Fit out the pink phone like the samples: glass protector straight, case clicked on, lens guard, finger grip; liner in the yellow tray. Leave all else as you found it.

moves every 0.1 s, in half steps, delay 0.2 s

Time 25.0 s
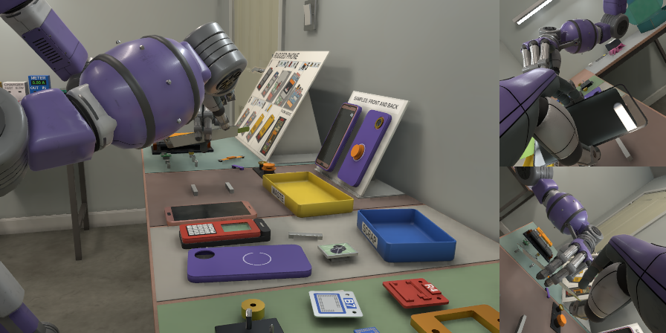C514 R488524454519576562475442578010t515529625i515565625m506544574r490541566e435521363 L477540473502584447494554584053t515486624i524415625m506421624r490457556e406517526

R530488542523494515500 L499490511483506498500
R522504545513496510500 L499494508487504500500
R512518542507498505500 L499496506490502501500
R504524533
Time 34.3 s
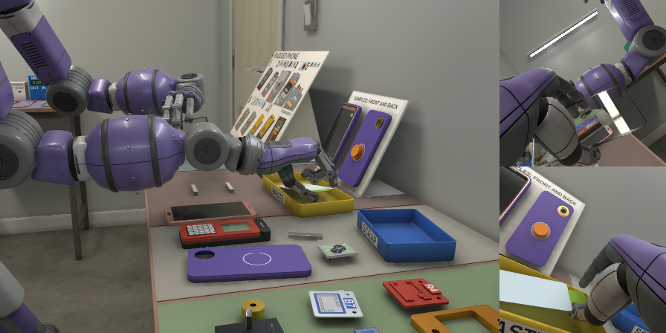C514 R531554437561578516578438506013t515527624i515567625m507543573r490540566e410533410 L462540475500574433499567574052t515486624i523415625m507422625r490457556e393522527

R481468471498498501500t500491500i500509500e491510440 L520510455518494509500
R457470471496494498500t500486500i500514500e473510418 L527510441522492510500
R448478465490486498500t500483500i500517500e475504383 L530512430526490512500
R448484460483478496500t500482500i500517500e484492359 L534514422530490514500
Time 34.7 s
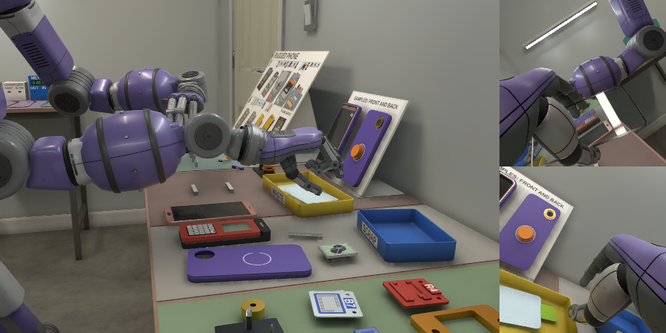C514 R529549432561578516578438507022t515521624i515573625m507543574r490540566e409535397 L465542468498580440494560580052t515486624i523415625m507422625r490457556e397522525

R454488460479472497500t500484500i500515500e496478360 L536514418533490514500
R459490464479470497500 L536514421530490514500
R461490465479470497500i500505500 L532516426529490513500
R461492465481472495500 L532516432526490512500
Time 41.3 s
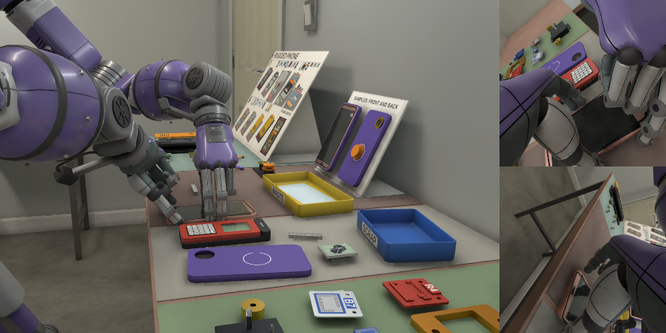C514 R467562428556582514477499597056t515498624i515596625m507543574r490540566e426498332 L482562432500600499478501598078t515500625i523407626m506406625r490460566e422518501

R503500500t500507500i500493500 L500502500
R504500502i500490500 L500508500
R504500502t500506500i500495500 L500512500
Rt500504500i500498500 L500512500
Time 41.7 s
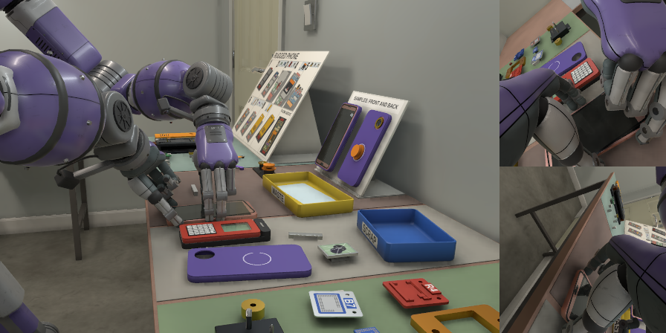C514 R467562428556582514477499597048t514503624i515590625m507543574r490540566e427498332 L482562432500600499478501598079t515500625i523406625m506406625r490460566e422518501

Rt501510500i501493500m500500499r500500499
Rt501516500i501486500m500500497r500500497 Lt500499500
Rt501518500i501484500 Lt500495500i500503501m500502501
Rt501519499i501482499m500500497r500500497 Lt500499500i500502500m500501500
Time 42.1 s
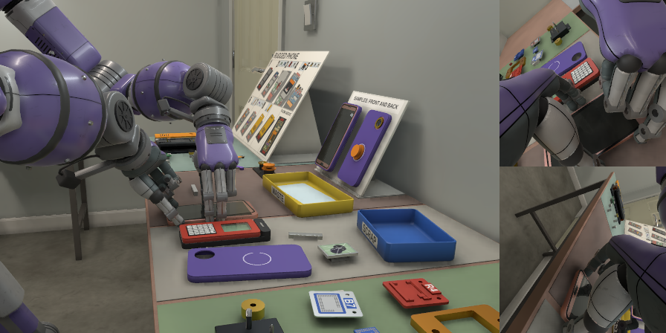C514 R468562429556582514477499597046t515504624i515588625m507543573r490540565e427498332 L482562432500600499478501598079t515501624i523406625m507407625r490460566e422518501

Rm500500497r500500497 Lt500492501i500505501m500504501r500500499
Rm500500497 Lt500486501i500507500m500508500r500500497
Rm500500497r500500497 Lt500481501i500508500m500510500
Lr500500497
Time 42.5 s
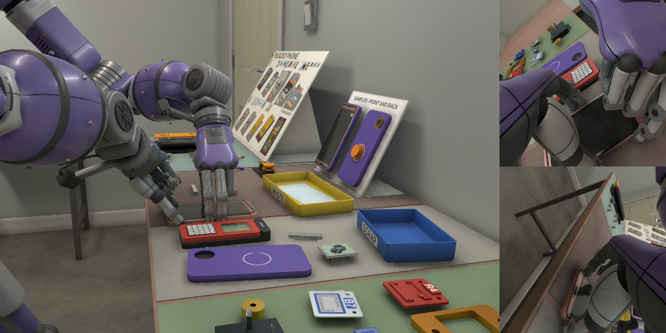C514 R468562429556582514477499597045t514506624i515588625m507543569r490540561e427498332 L482562432500600499478501598078t515501624i523410626m507408625r490460566e422518501

Rm500500497r500501497 Lt500481500i500507500m499507500r500500497
L498512501500500500500i500507500m499507500
Rt503517499m500500497 Li499508500r500500497
Rm500501498r500501499
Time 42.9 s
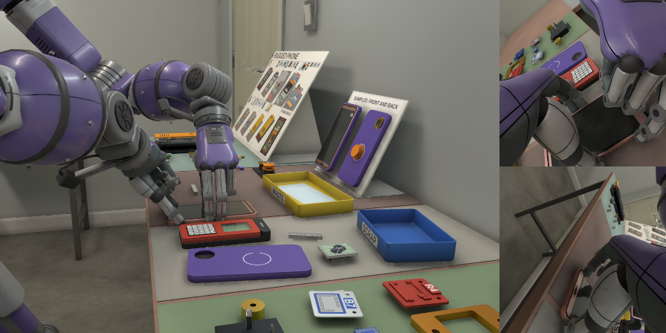C514 R468562429556582514477499597045t514506624i515588625m507543566r490541558e427498332 L482562432500600499478501598070t515497625i524413625m507413625r490459561e422518501

Lt500483500m500508500r500499497
hold
Rm500501499r500501499
Li500508500m500508499r500499498
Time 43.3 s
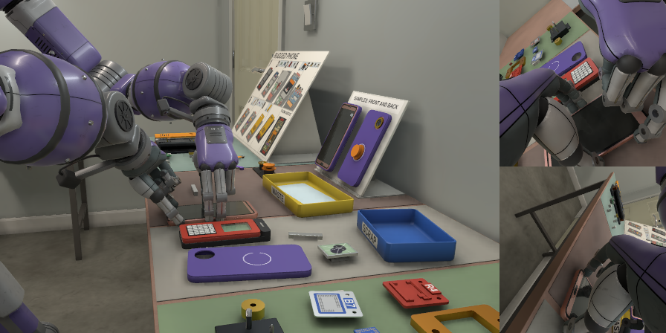C514 R468562429556582514477499597045t514506624i515588625m507544563r490542556e427498332 L482562432500600499478501598069t515497625i523413625m506413625r490459558e422518501

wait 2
Rt501509500i500491500 L500506503t500491500i500504500m500504500
Rt500499500i500499500 L500500503t499500500i499500500m500500501r500501501
Ri500501500 L498498501t500501500i500499500m500499500
R499500498t500498500i500501500 Lr500500501
R483500496t500498500i500501500
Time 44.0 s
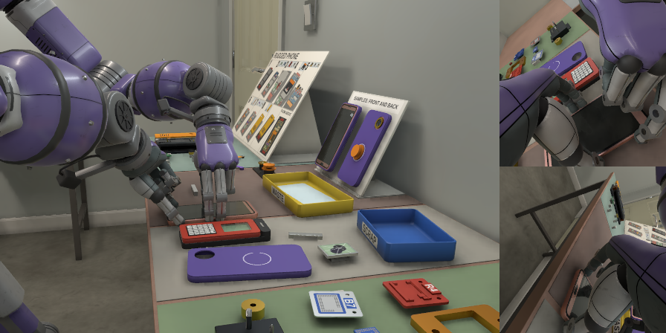C514 R468562429556582514477499597047t514505624i515590625m507545563r490543556e427498332 L482562432500600499478501598071t515498625i523412625m507413625r490458556e422518501

R467500489t500497500i500502500 Lt500498500r500501509
R466498471497502500500t500494500i500506500m500499504r500499504 Lt500492500
R475498458494504499500t501495500i500504500m500498507r500498506 Lt500498500i500501500m500501500
R489498452494504499500t501497500m500499508r500498508 L500500500t500497500i500503500m500503500r499500500
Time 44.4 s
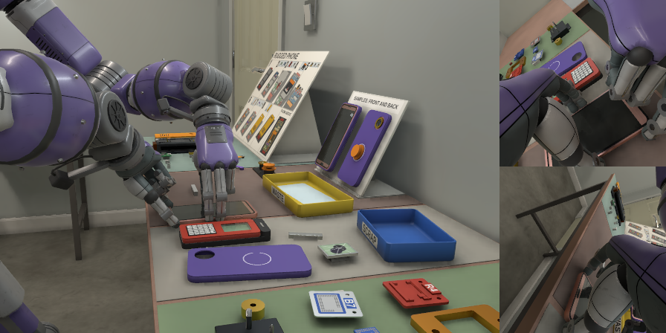C514 R464562427556582514477499597051t514502624i515592625m507545563r490543556e423496330 L482562432500600499478501598072t515498625i523412625m507412625r490459562e422518501

R504498458494504499500m500500506 Li500504500m500504500r500500497
R511498470m500500505r500500504
R513500484497502500500 Lt500496500r500500497
R510500494
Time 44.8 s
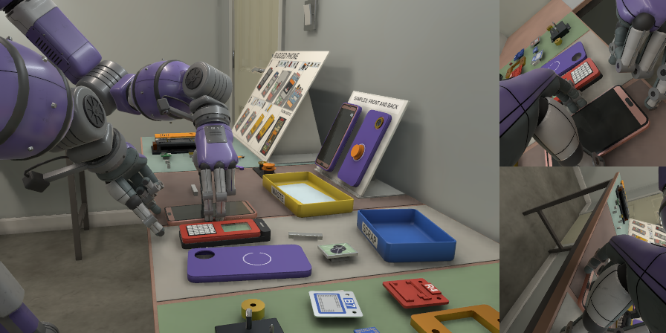C514 R462561417557582509480503598056t515498624i515596625m507544572r490540564e422489325 L482562432500600499478501598070t515498624i524412625m507413625r490460563e422518501

R509502498r500500501
R508502501
R510502502i499499500
Ri499498501
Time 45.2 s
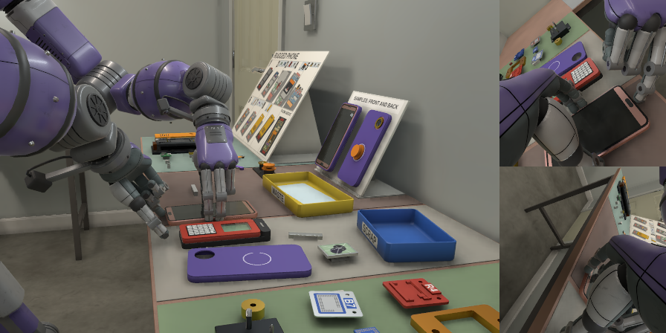C514 R464561416557582508480504598056t515498624i516597625m507543574r490540566e423488325 L482562432500600499478501597070t514498624i524413625m507413625r490460561e422518501

Lt503495501r500499499
Ri499497501
hold
Ri498496500
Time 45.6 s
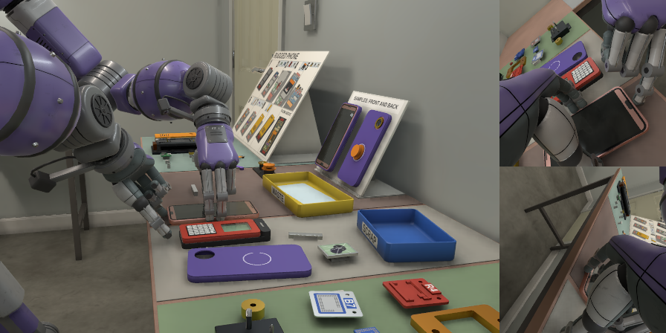C514 R465561417556582509480504598056t515498624i516597626m507543574r490540566e423489326 L482562432500600499478501597070t513498624i523413625m506413625r490459560e422518501

hold
R501500502 Lt504493501i500503500m500503500
R491500505 Lt504488500i500506500m500506499
R482500513502500499500 Lt503489500i500505500r500500499
R480500529506498501500i499500500 Lt500497500i500502500m500502500r500500499
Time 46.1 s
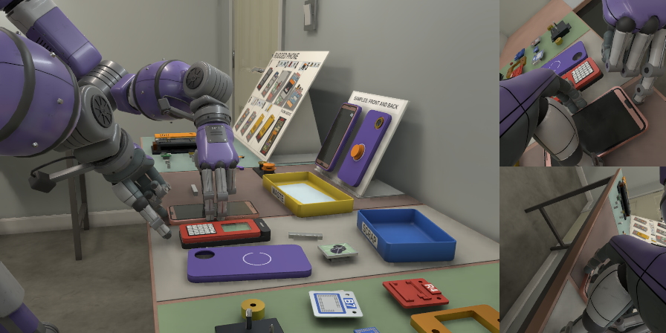C514 R464561417556582508480504598055t515498624i515595625m507543574r490540566e423489326 L483562432500600499478501597070t515497625i523413625m506413625r490459560e422518501

R486502546i501502500 Lt498501500i500499500m500499500r500500501
R495502551504496502500 L504500505t498502500i500498500m500498500r500500501
R507502546506496501500i501502500 L506500508t499502500i500497500m500497500
R524502529504498502500 Lt499502500m500497500
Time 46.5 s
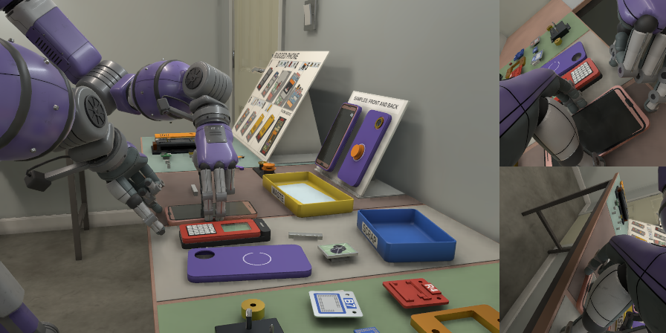C514 R461562424556582511479502598055t515498624i514594626m507543574r490540566e422496329 L482562432500600499478501598071t515499624i524412625m506412625r490459560e422518501

R536502515 Lt500501500
R534500506 L500506500t500499500
R524500504 L500512500i500497500m500497500r500501502
R513500503 L500512500r500501503
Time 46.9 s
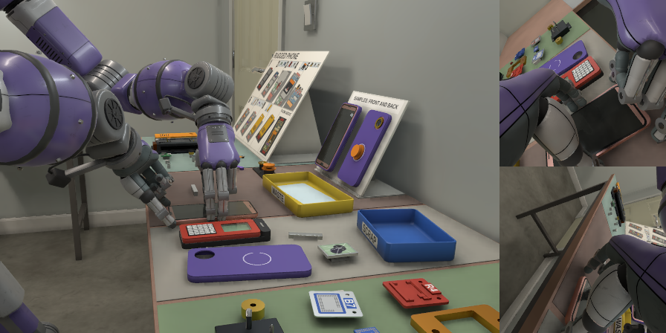C514 R466562429555582513477499597056t515498624i515596626m507543574r490540566e426499333 L483562433500600499478501598076t514501624i524410625m506409625r490459560e422518501

hold
R503500500 Lm500496501
Lt501496500i500503500m500499501r500500503
Lt501494501m500502501
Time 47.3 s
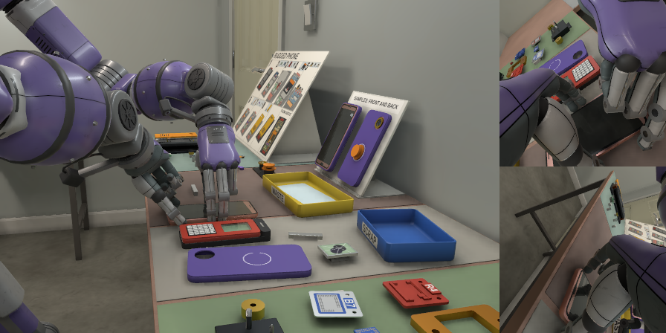C514 R469562430555582514477499597056t515498624i515596626m507543574r490540566e428499333 L483562433500600499478501598077t514501624i524407625m507410625r490460563e422518501

R500502500 Lt501488501i500505501m499505501r501500500
Lt501482501i499507501m499508500r500500497
Lt501483500m499507500
Lt501485500m500507500r500500497
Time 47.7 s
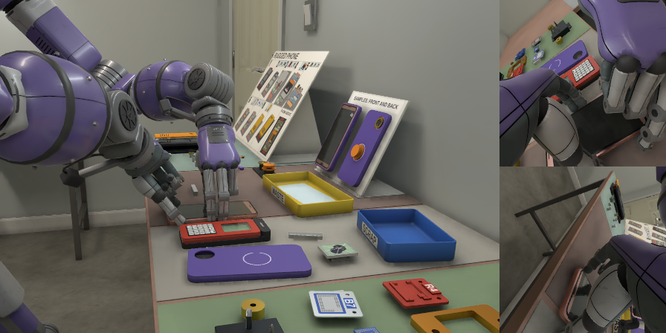C514 R468562430555582514477499597056t515498624i515596626m507543574r490540566e427499333 L483562433500600499478501598071t515498625i523411626m506412625r490460563e422518501

Rt500505500i500496500 Lt501484500i500506500m500507499r500500497
hold
Ri500496500 Lt501483500i500508500m500508499r500499497
Rt501505500i500497500 Lr500499497
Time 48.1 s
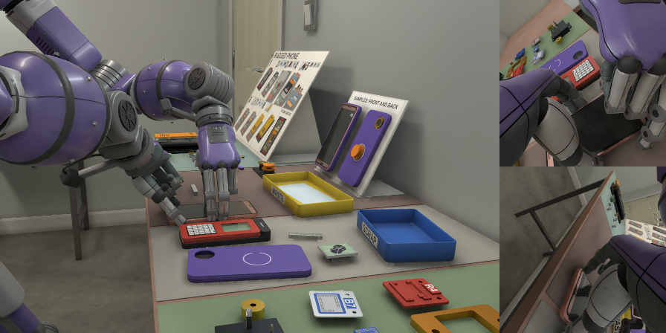C514 R468562430555582514477499597051t514501624i515592626m507543574r490540566e427499333 L483562433500600499478501598070t515497624i524411626m506413625r490460560e422518501

Rt501511501i500491501m500500498r500500498
Rt501516500i500486500m500500497r500500497
Rt501518500i501485500m500500497 Lr500499498
Rm500500497r500500497
